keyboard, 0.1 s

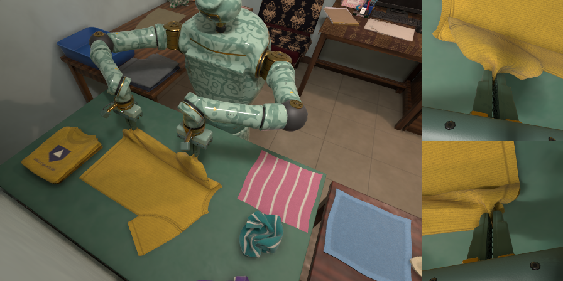R -306 709 659, 0 100 0, -88 0 48, 4. L -34 653 489, 0 100 -1, -87 1 49, 4. Base. Camera 1541, 3 77 64, 100 -3 0

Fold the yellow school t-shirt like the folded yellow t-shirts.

R> d3 w6 x4 L> d8 f1 w15 x4
